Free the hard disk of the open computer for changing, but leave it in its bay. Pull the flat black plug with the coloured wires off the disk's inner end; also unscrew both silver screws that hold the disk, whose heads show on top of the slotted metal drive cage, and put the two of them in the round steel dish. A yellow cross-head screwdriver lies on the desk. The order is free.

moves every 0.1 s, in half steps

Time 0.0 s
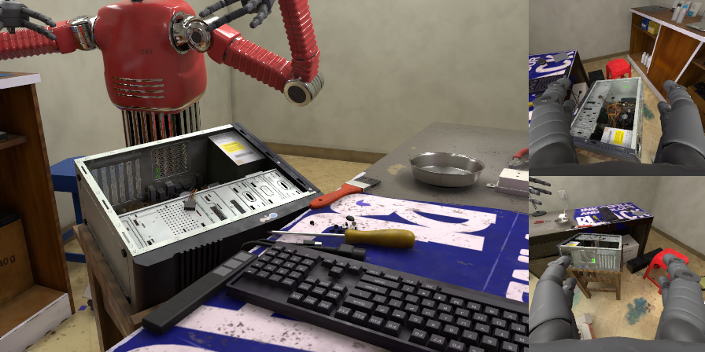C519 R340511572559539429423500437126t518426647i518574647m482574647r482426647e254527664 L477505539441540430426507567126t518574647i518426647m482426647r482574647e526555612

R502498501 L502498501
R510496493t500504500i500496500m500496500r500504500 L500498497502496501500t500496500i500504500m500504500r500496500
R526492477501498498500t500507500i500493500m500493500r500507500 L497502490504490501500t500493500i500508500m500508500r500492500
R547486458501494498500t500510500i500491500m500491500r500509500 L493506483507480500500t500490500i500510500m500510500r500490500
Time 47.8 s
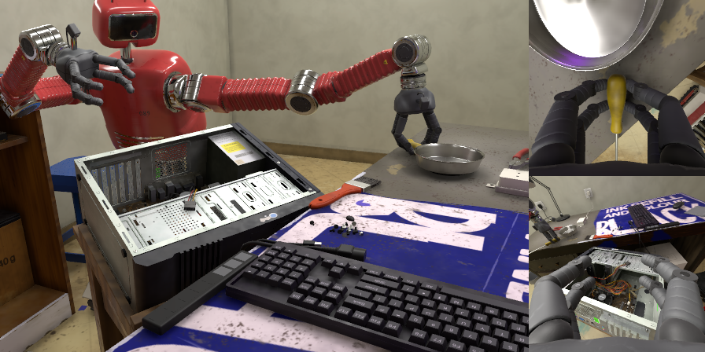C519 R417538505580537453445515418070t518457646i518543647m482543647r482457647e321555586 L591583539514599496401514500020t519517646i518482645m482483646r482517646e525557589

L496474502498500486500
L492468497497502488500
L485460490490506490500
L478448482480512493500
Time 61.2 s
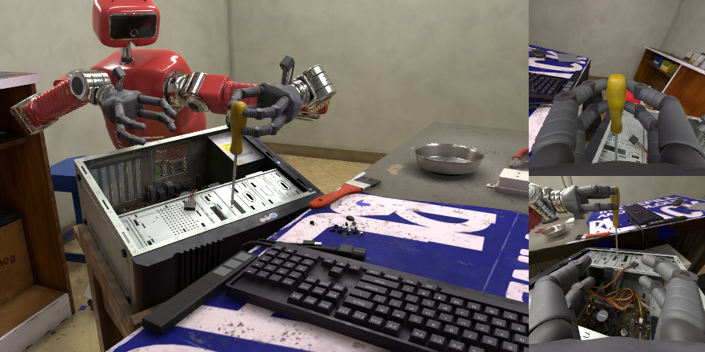C519 R438560504577531444438513423070t518457646i518543647m482543647r482457647e332567585 L487547465436511424424476560020t518517646i518482645m482483646r482517646e525563588

L498504503503486495500i501537479m501538477r501463479
L498504503503480495500i501537479m501538477r501463479
L498504503505476493500i501537479m501538477r501463479
L498504503506472492500i501537479m501538477r501463479
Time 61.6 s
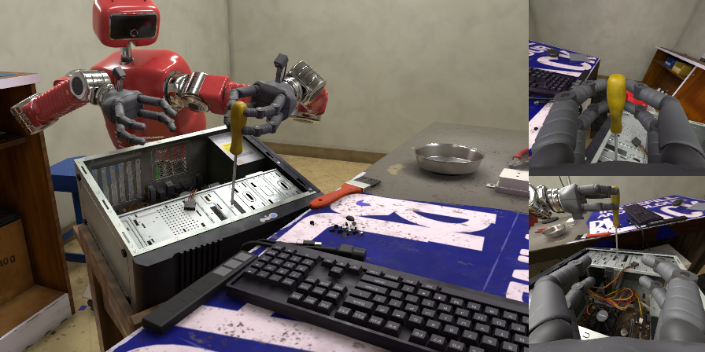C519 R438560504577531444438513423070t518457646i518543647m482543647r482457647e332567585 L487547465447515417416478550020t518517646i518482645m482483646r482517646e526565591

L497504505506470492500i501537479m501538477r501463479
L495504504504468491500i501537479m501538477r501463479
L495506504504466491500i501537479m501538477r501463479
L495506504507466490500i501537479m501538477r501463479
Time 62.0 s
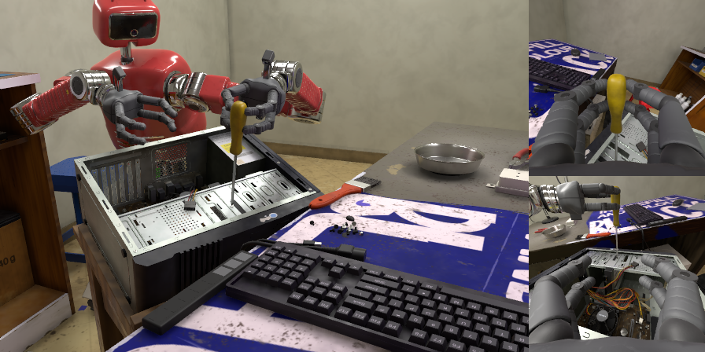C519 R438560504577531444438513423070t518457646i518543647m482543647r482457647e332567585 L487547465467519408406482530020t518517646i518482645m482483646r482517646e527566593

L496506502507466490500i501537479m501538477r501463479
L497506500506466492500i501537479m501538477r501463479
L496506502506466492500i501537479m501538477r501463479
L496504502506466492500i501537479m501538477r501463479
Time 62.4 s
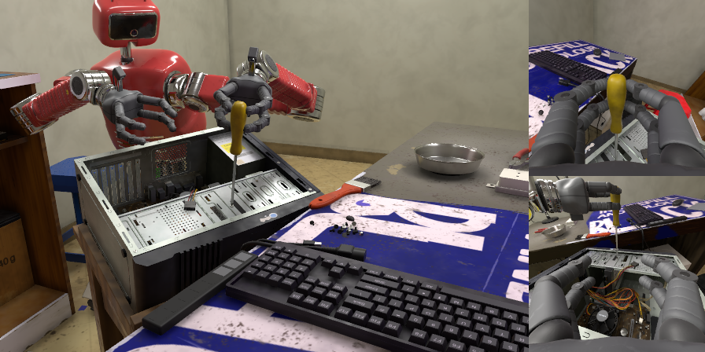C519 R438560504577531444438513423070t518457646i518543647m482543647r482457647e332567585 L486547465487523404401487510020t518517646i518482645m482483646r482517646e526564590

L496504502506466492500i501537479m501538477r501463479
L497506500506468492500i501537479m501538477r501463479
L497504500506470492500i501537479m501538477r501463479
L497504500505474493500i501537479m501538477r501463479
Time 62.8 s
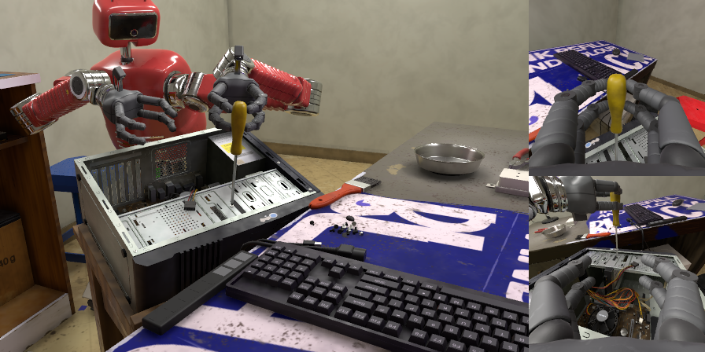C519 R438560504577531444438513423070t518457646i518543647m482543647r482457647e332567585 L486547465513526404401493485020t519517646i518482645m482483646r482517646e523558585

L496504502503480495500i501537479m501538477r501463479
L499504502502488497500i501537479m501538477r501463479
L500504503i501537479m501538477r501463479
Li501537479m501538477r501463479
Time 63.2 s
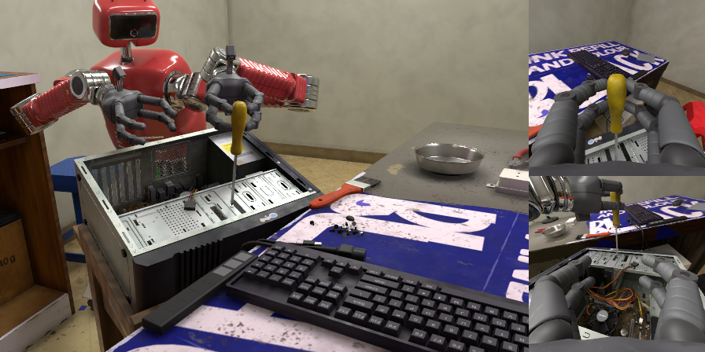C519 R438560504577531444438513423070t518457646i518543647m482543647r482457647e332567585 L486547465522527406403496476020t518517646i518482645m482483646r482517646e521555582

Li501537479m501538477r501463479
L502502501i501537479m501538477r501463479
L501496498i501537479m501538477r501463479
L504492498500510503500i501537479m501538477r501463479
L506492499497534508500i501537479m501538477r501463479
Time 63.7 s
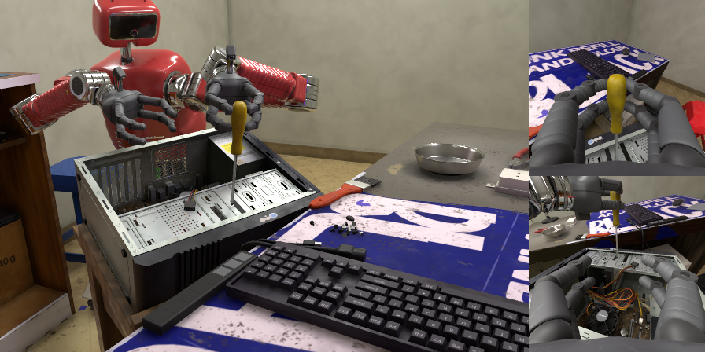C519 R438560504577531444438513423070t518457646i518543647m482543647r482457647e332567585 L486546464520528406403495478020t518517646i518482645m482483646r482517646e522556582

L510494503495554514500i501537479m501538477r501463479
L510494503491556516500i501537479m501538477r501463479
L509494501492548514500i501537479m501538477r501463479
L506494502493540510500i501537479m501538477r501463479
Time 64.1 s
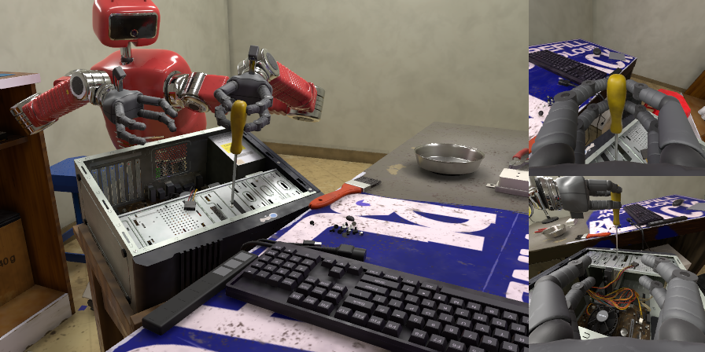C519 R438560504577531444438513423070t518457646i518543647m482543647r482457647e332567585 L487546464483524404402486514020t518517646i518482645m482483646r482517646e526564590

L506496502495536511500i501537479m501538477r501463479
L507498500495536511500i501537479m501538477r501463479
L506498499496536509500i501537479m501538477r501463479
L506496499496536509500i501537479m501538477r501463479
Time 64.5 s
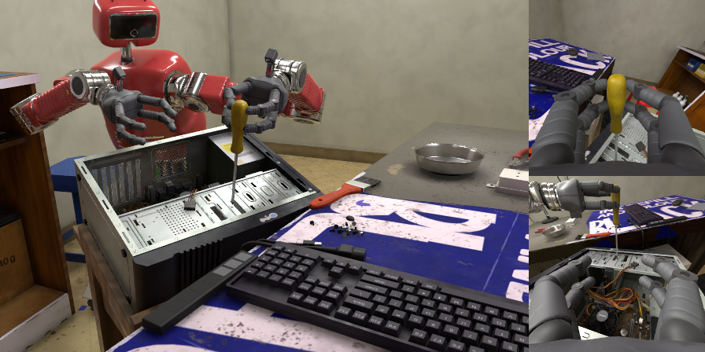C519 R438560504577531444438513423070t518457646i518543647m482543647r482457647e332567585 L487546464458519411410480538020t518517646i518482645m482483646r482517646e526566591

Re500502500 L503496500495536511500i501537479m501538477r501463479e491500481
L503498500495536511500i501537479m501538477r501463479
L502496501494530508500i501537479m501538477r501463479
Li501537479m501538477r501463479
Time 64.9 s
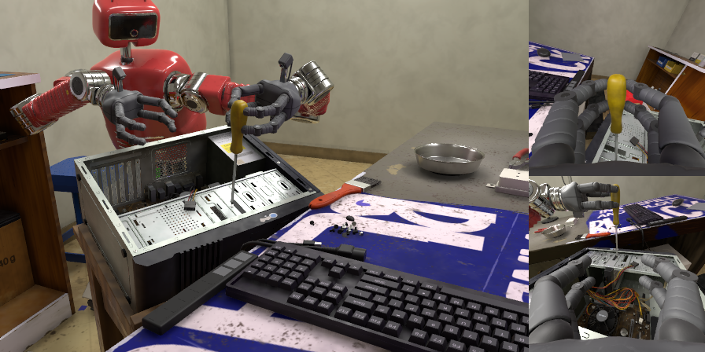C519 R438560504577531444438513423070t518457646i518543647m482543647r482457647e332567585 L487546464437512423423476559020t518517646i518482645m482483646r482517646e525564588

Li501537479m501538477r501463479
Li501537479m501538477r501463479
Li501537479m501538477r501463479
Li501537479m501538477r501463479
Li501537479m501538477r501463479
L500500503i501537479m501538477r501463479
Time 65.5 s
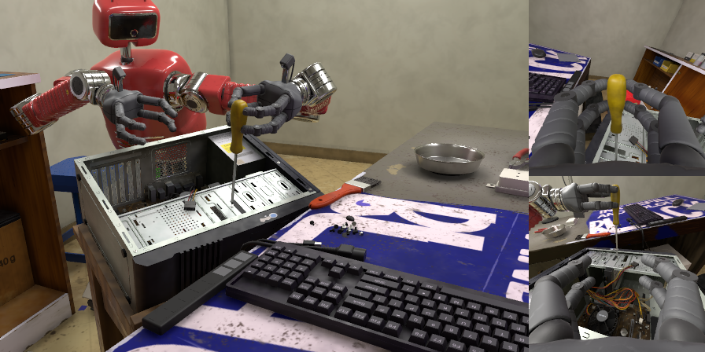C519 R438560504577531444438513423070t518457646i518543647m482543647r482457647e332567585 L487546464436512424424476560020t518517646i518482645m482483646r482517646e524564587

L499504504i501537479m501538477r501463479
L498506503500498500500i501537479m501538477r501463479
L498504503501492498500i501537479m501538477r501463479
L498504503503482495500i501537479m501538477r501463479
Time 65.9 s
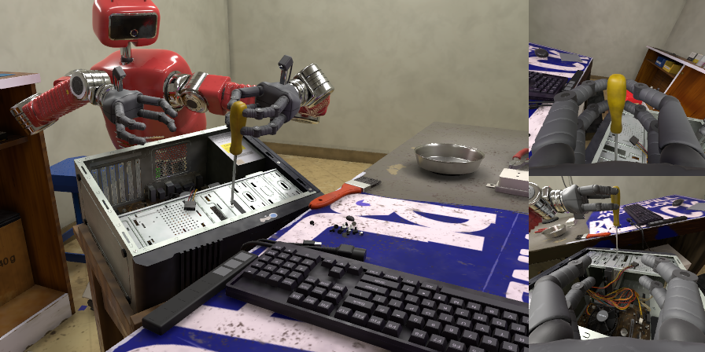C519 R438560504577531444438513423070t518457646i518543647m482543647r482457647e332567585 L487547465439513422421476557020t518517646i518482645m482483646r482517646e525565588

L497504505504472491500i501537479m501538477r501463479
L497504505504468491500i501537479m501538477r501463479
L497504505506466492500i501537479m501538477r501463479
L497504505507464490500i501537479m501538477r501463479
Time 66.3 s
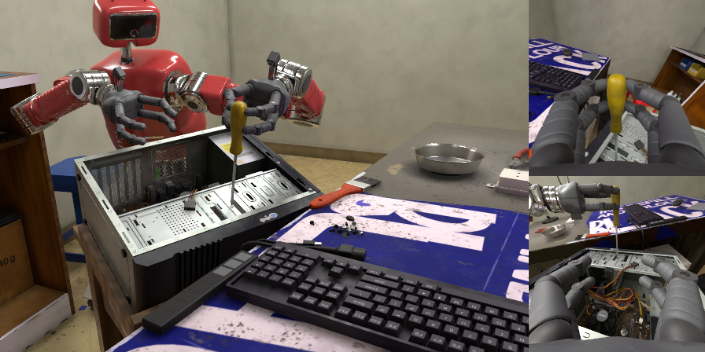C519 R438560504577531444438513423070t518457646i518543647m482543647r482457647e332567585 L487547465459518411409480537020t518517646i518482645m482483646r482517646e526568591

L495504504505462489500i501537479m501538477r501463479
L493504503505462489500i501537479m501538477r501463479
L496504502507462490500i501537479m501538477r501463479
R500496500 L496504502507462490500i501537479m501538477r501463479
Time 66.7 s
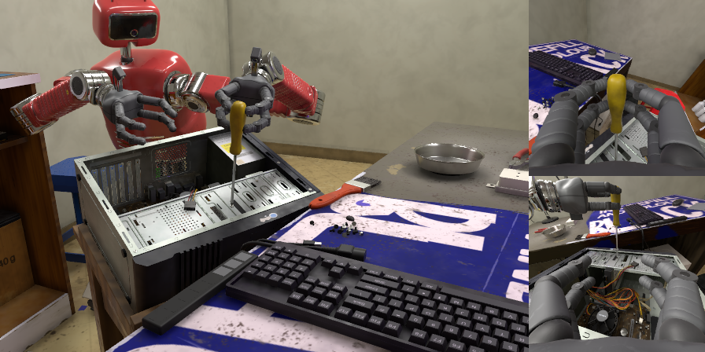C519 R438560504577531444438513423070t518457646i518543647m482543647r482457647e332567585 L486547465485523404402486512020t519517646i518482645m482483646r482517646e526566591

L494506501508454489500i501537479m501538477r501463479
L493504500508446486500i501537479m501538477r501463479
L494504501507452487500i501537479m501538477r501463479
L499504502503468492500i501537479m501538477r501463479
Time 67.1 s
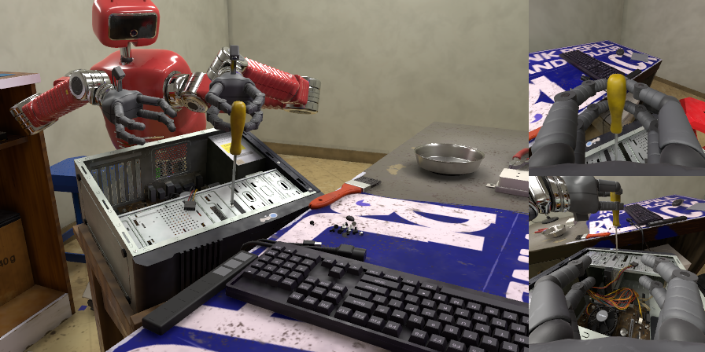C519 R438560504577531444438513423070t518457646i518543647m482543647r482457647e332567585 L486547465518527405402495480020t519517646i518482645m482483646r482517646e523557584

L500504503502484497500i501537479m501538477r501463479
Li501537479m501538477r501463479
Li501537479m501538477r501463479
Li501537479m501538477r501463479
Li501537479m501538477r501463479
L503498500i501537479m501538477r501463479
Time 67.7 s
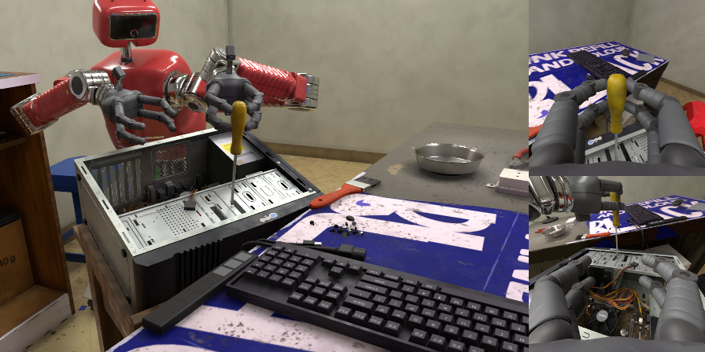C519 R438559504577531444438513423070t518457646i518543647m482543647r482457647e332567585 L486547465522527406403496476020t519517646i518482645m482483646r482517646e521555582

L503492500502502501500i501537479m501538477r501463479
L506492499498522506500i501537479m501538477r501463479
L509492501495548514500i501537479m501538477r501463479
L513496502493560517500i501537479m501538477r501463479
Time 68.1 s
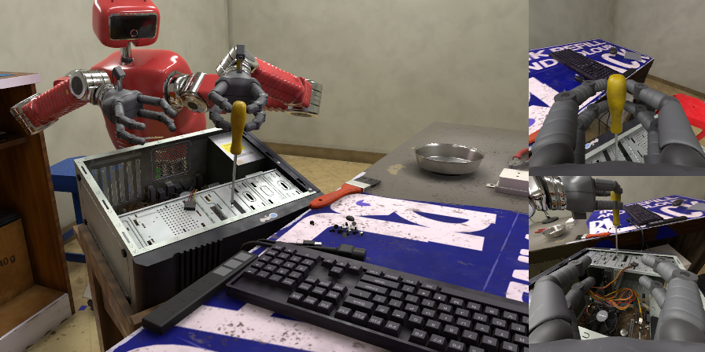C519 R438559504577531444438513423070t518457646i518543647m482543647r482457647e332567585 L487546464500527404401490497020t518517646i518482645m482483646r482517646e524560586

L510494503491554516500i501537479m501538477r501463479
L506494502492544511500i501537479m501538477r501463479
L507494500493540510500i501537479m501538477r501463479
L507496500495538511500i501537479m501538477r501463479
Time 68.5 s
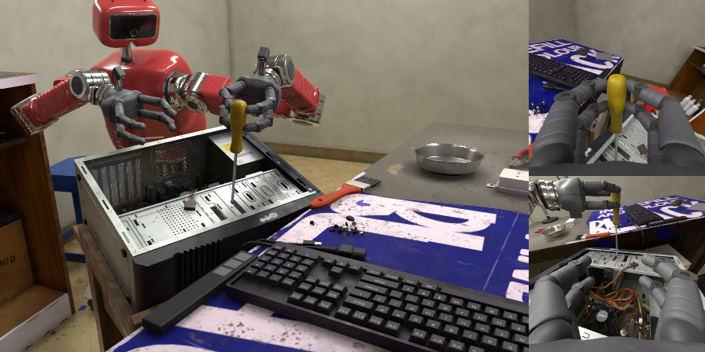C519 R438559504577531444438513423070t518457646i518543647m482543647r482457647e332567585 L487546464468521408406482529020t518517646i518482645m482483646r482517646e526567591

L507498500495538511500i501537479m501538477r501463479e496510495
L504498501495538511500i501537479m501538477r501463479
L503496500495538511500i501537479m501538477r501463479e490502480
L503498500496538509500i501537479m501538477r501463479
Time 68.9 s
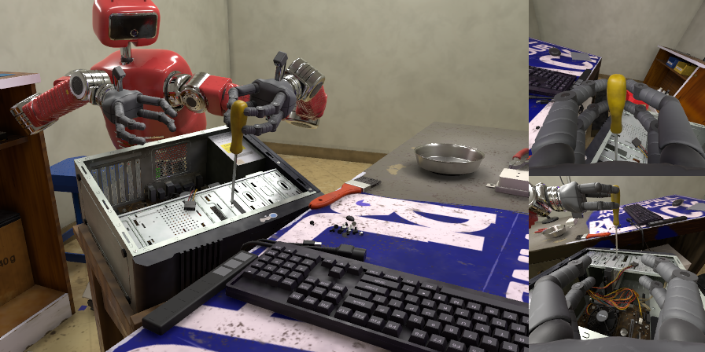C519 R438560504577531444438513423070t518457646i518543647m482543647r482457647e332567585 L487546464443515419418477553020t518517646i518482645m482483646r482517646e525568589

L503496500494528508500i501537479m501538477r501463479
L502496504i501537479m501538477r501463479
Li501537479m501538477r501463479
Li501537479m501538477r501463479
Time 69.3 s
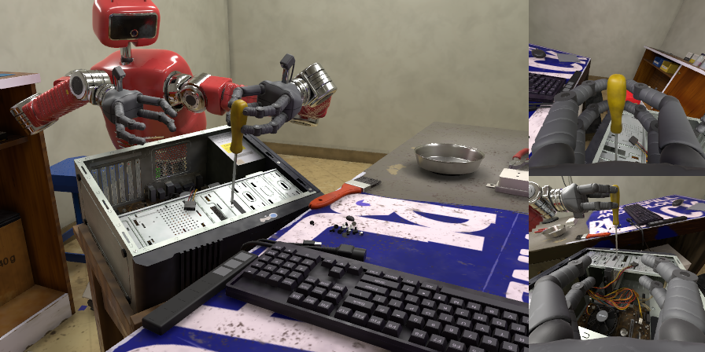C519 R438559504577531444438513423070t518457646i518543647m482543647r482457647e332567585 L487546464436512424424476560020t518517646i518482645m482483646r482517646e524566587

Li501537479m501538477r501463479
Li501537479m501538477r501463479
Li501537479m501538477r501463479
L500500503i501537479m501538477r501463479
L500504503i501537479m501538477r501463479e498512499
L498506503501496498500i501537479m501538477r501463479
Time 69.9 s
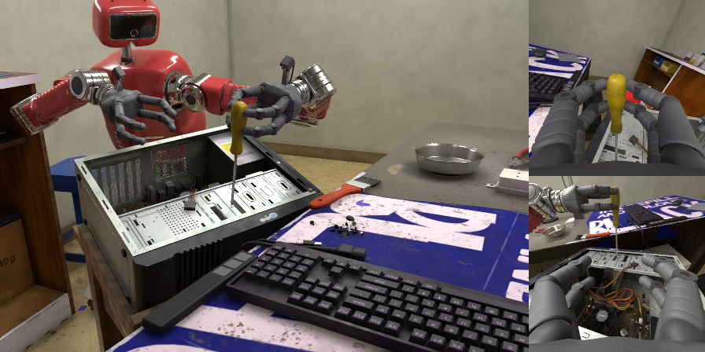C519 R438559504577531444438513423070t518457646i518543647m482543647r482457647e332567585 L487547464436512424424476560020t518517646i518482645m482483646r482517646e524567587

L498504503502492497500i501537479m501538477r501463479
L497504505505480493500i501537479m501538477r501463479
L497506505506470492500i501537479m501538477r501463479
L495504504505464489500i501537479m501538477r501463479
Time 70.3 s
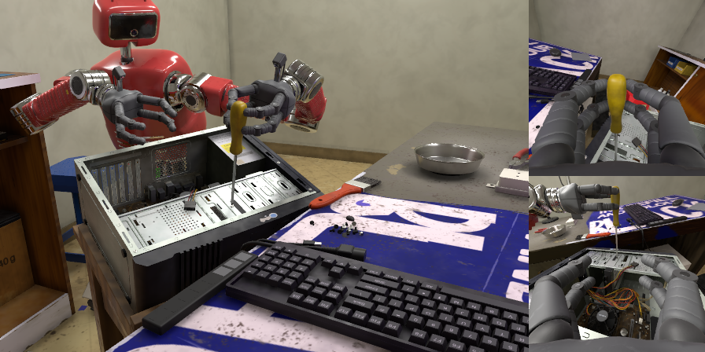C519 R438559504577531444438513423070t518457646i518543647m482543647r482457647e332567585 L487547465450516415414478547020t518517646i518482645m482483646r482517646e525571589

L495504504505462489500i501537479m501538477r501463479
L495504504505460489500i501537479m501538477r501463479
L495504504507460490500i501537478m501538477r501463479
L495504504507460490500i501537478m501538477r501463479
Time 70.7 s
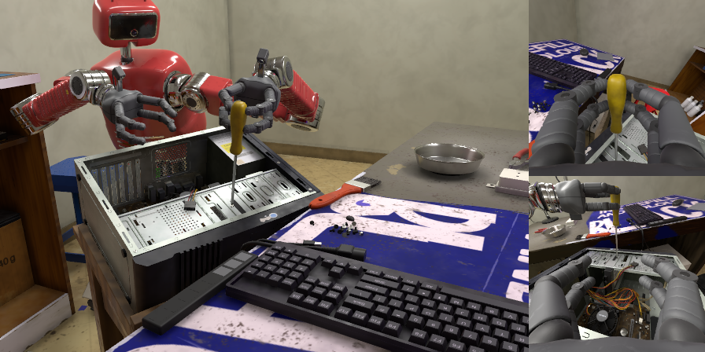C519 R438560504577531444438513423070t518457646i518543647m482543647r482457647e332567585 L487547465476522405404484521020t518517646i518482645m482483646r482517646e525570590

L494504501505460489500i501537479m501538477r501463479
L493506503507454487500i501537479m501538477r501463479
L492506501510446485500i501537479m501538477r501463479
L494504501509450487500i501537479m501538477r501463479
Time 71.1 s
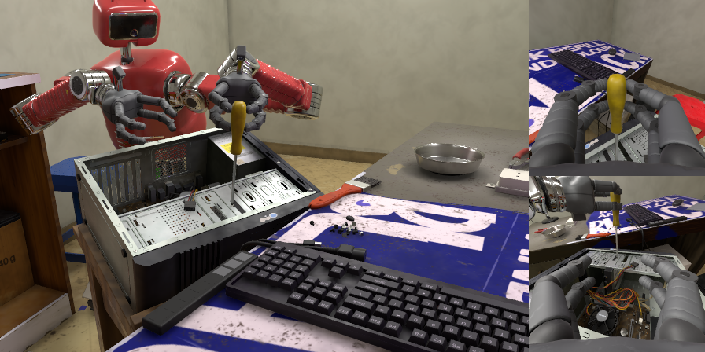C519 R438559504577531444438513423070t518457646i518543647m482543647r482457647e332567585 L486547465510527404401493487020t519517646i518482645m482483646r482517646e524561586

L497504500504466491500i501537479m501538477r501463479
L499504502502482497500i501537479m501538477r501463479
Li501537479m501538478r501463479
Li501537479m501538477r501463479
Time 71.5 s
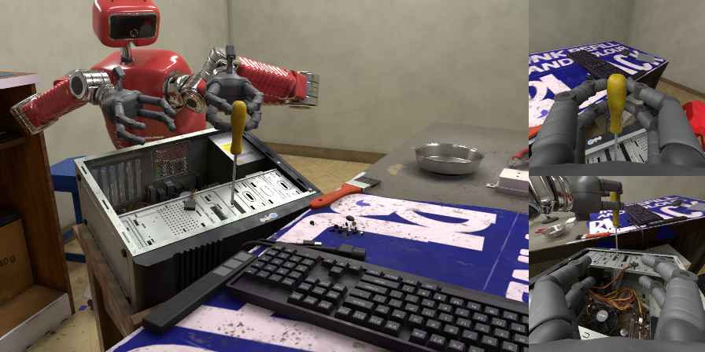C519 R438559504577531444438513423070t518457646i518543647m482543647r482457647e332567585 L486547465522527406403495476020t519518646i518482645m482483646r482517646e522554582

Li501537479m501538477r501463479
L502504501i501537479m501538477r501463479
L502500501i501537479m501538477r501463479
L503494500i501537479m501538477r501463479
L504492498499518504500i501537479m501538477r501463479
L507492500495544511500i501537479m501538477r501463479
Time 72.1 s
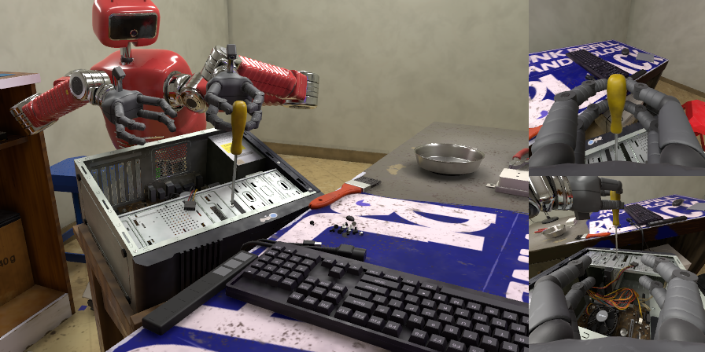C519 R438560504577531444438513423070t518457646i518543647m482543647r482457647e332567585 L486546464518528405402495480020t518517646i518482645m482483646r482517646e522555583

L513496502493560517500i501537479m501538477r501463479
L510496503491556516500i501537479m501538477r501463479
L507494500491548513500i501537479m501538477r501463479
L507496500493544513500i501537479m501538477r501463479
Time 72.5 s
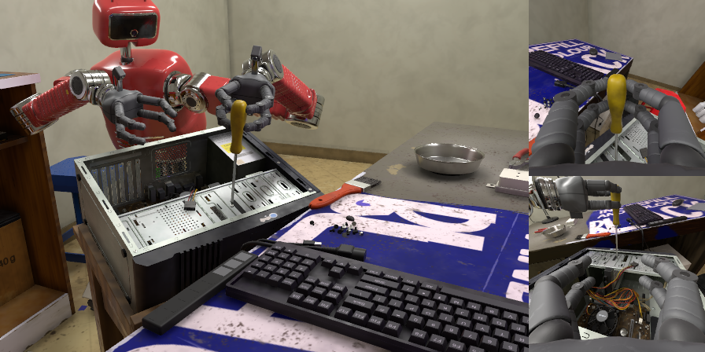C519 R438559504577531444438513423070t518457646i518543647m482543647r482457647e332567585 L487546464479523405403485518020t518517646i518482645m482483646r482517646e525569589

L507498500495542511500i501537479m501538478r501463479
L507496500495540511500i501537479m501538477r501463479e494514491
L506498499495540511500i501537479m501538477r501463479e490512483
L503498500495542511500i501537479m501538477r501463479e487502476
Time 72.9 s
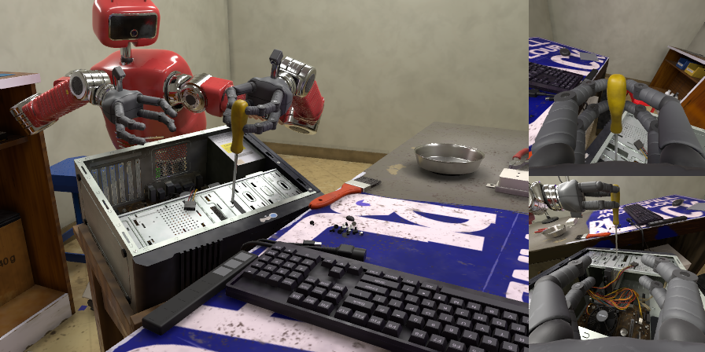C519 R438560504577531444438513423070t518457646i518543647m482543647r482457647e332567585 L487546464451517415414478545020t518517646i518482645m482483646r482517646e524572588

L502496501493538510500i501537479m501538478r501463479
Li501537479m501538477r501463479
L500498503i501537479m501538477r501463479
L500498503500502500500i501537479m501538477r501463479
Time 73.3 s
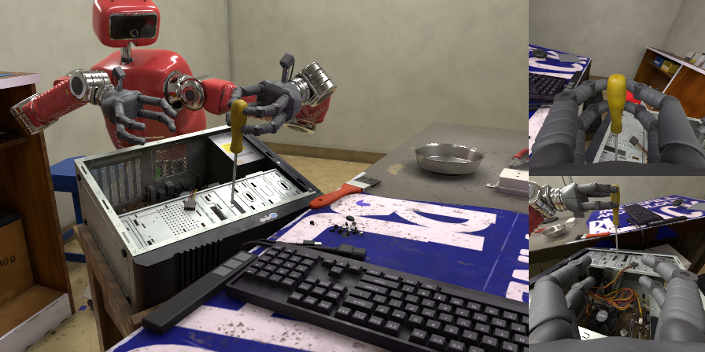C519 R438560504577531444438513423070t518457646i518543647m482543647r482457647e332567585 L487546464437512424423476560020t518517646i518482645m482483646r482517646e523570585

Li501537479m501538478r501463479
Li501537479m501538478r501463479
Li501537479m501538477r501463479
Li501537479m501538477r501463479
L498500503i501537479m501538477r501463479
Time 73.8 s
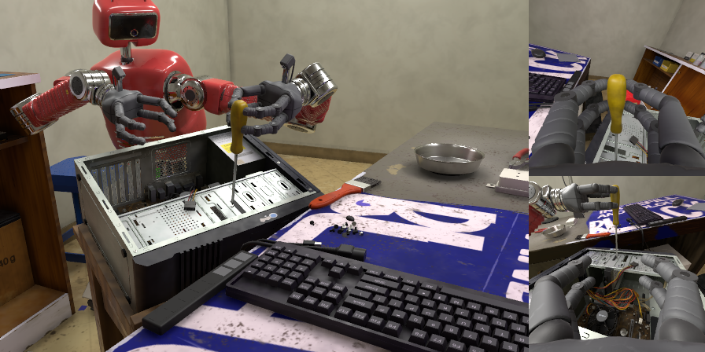C519 R438560504577531444438513423070t518457646i518543647m482543647r482457647e332567585 L487546464436512424424476560020t518517646i518482645m482483646r482517646e523570585

L497504505500498500500i501537479m501538478r501463479
L497506505501494498500i501537479m501538478r501463479
L497504505502486497500i501537479m501538477r501463479
L497504505505474493500i501537479m501538477r501463479
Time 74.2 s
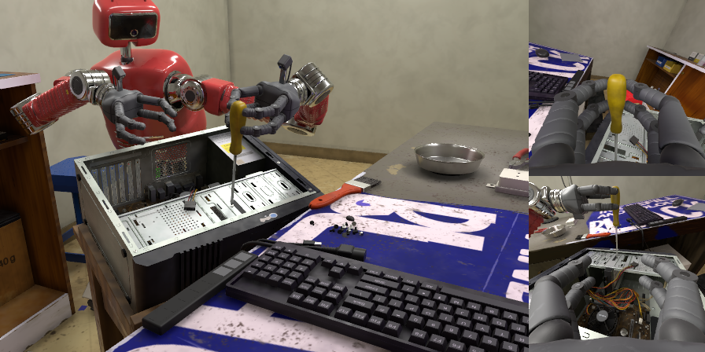C519 R438559504577531444438513423070t518457646i518543647m482543647r482457647e332567585 L487547465440513421421477557020t518518646i518482645m482483646r482517646e523572586

L498504503505464489500i501537479m501538477r501463479
L495504504507458487500i501537479m501538477r501463479
L493504503508458489500i501537479m501538478r501463479
L493504503507458490500i501537479m501538478r501463479
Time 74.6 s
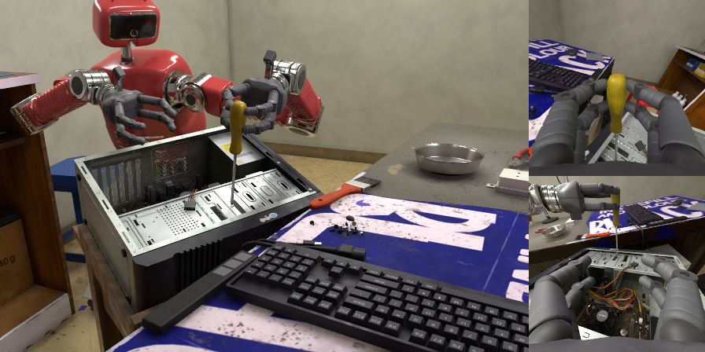C519 R438559504577531444438513423070t518457646i518543647m482543647r482457647e332567585 L487547465464519409407482533020t519517646i518482645m482483646r482517646e524573589

L495504504505456489500i501537479m501538477r501463479
L495504504507456487500i501537479m501538477r501463479
L493506503508456489500i501537479m501538477r501463479
L493506500509446487500i501537479m501538478r501463479
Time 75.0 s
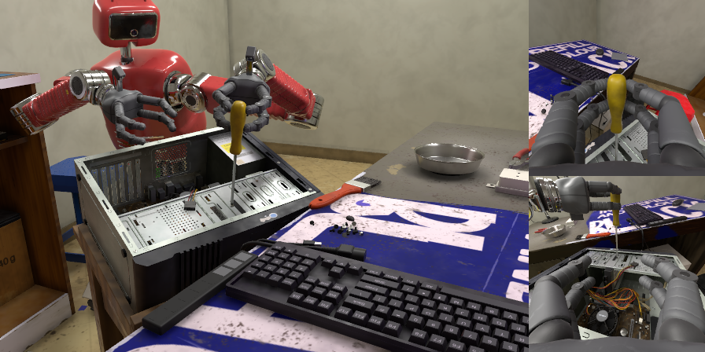C519 R438559504577531444438513423070t518457646i518543647m482543647r482457647e332567585 L486547465494524403401489503020t519517646i518482645m482483646r482517646e524567588

L493506500509436484500i501537479m501538477r501463479
L493504500508446486500i501537479m501538477r501463479
L496504502504466491500i501537479m501538477r501463479
L500504503502484497500i501537479m501538477r501463479
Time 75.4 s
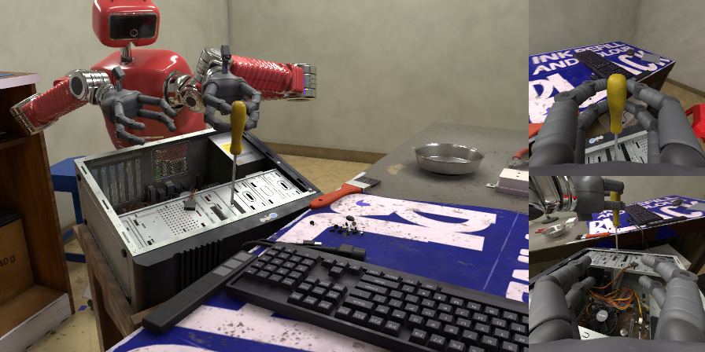C519 R438560504577531444438513423070t518457646i518543647m482543647r482457647e332567585 L486546465529527408405498469020t519518646i518482645m482483646r482517646e520547581

Li501537479m501538478r502463479
L500504503503498500500i501537479m501538478r502463479
Li502537479m501538477r502463479
Li502537479m501538477r502463479
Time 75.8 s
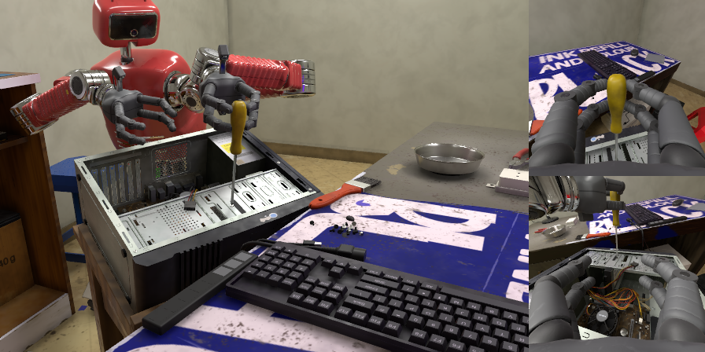C519 R438559504577531444438513423070t518457646i518543647m482543647r482457647e332567585 L486546465532527409406499466020t519517646i518482645m482483646r482517646e519545580

L502504501i502537479m501538477r502463479
L503498500i502537479m501538478r502463479
L504494498502502501500i502537479m501538478r502463479
L506492499500526507500i502537479m501538478r502463479
